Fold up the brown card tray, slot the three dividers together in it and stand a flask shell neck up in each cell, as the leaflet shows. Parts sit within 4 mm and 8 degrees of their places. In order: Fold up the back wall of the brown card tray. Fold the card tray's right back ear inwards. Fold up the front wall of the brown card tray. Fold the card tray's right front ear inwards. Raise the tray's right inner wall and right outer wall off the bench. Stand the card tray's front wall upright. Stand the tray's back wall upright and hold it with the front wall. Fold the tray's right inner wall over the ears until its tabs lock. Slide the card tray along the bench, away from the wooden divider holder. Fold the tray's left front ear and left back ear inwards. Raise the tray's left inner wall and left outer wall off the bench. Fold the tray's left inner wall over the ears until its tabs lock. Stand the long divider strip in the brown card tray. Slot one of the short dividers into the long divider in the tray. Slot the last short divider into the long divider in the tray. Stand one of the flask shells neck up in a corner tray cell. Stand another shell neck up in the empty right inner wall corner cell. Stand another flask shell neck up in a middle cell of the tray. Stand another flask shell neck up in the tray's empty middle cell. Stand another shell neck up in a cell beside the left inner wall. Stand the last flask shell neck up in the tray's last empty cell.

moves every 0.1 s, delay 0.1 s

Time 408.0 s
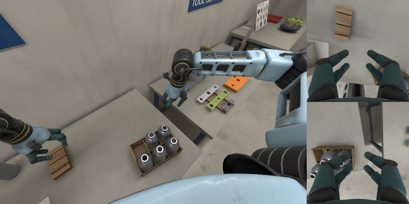C552 R517608333499600501587500549029t519478631i519522631m481523631r481478631e590544309 L395614284502600501560498580041t518529631i519472631m481472631r481529631e369550213

L413500489
L413500487
L414500486
L415500485500500502500
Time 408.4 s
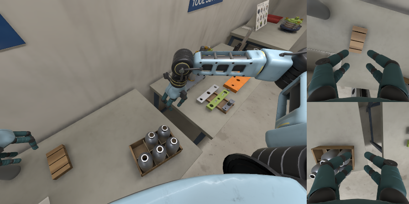C552 R517608333499600501587500549029t519478631i519522631m481523631r481478631e590544309 L368615280502600501560498580041t518529631i519472631m481472631r481529631e370554204

L415500483
L415500482
L415500480
L418501479
